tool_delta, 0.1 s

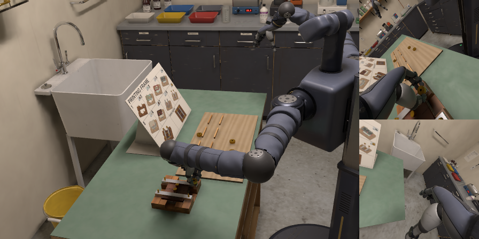R 365 673 1831, 0 100 0, -66 0 76, 96, tips 15 -12 123, 21 106 124, 4 106 125, -13 107 122, -28 104 102. L -25 908 1132, -1 100 1, -51 0 -86, 17, tips 16 -30 124, 24 -62 125, 6 -60 125, -10 -43 56, -22 -42 51. Base. Camera 966, -4 50 87, 100 8 0

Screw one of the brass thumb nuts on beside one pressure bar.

R500500500 L500501501500501554485t498487496i499508498m500507497r500500500l500500500
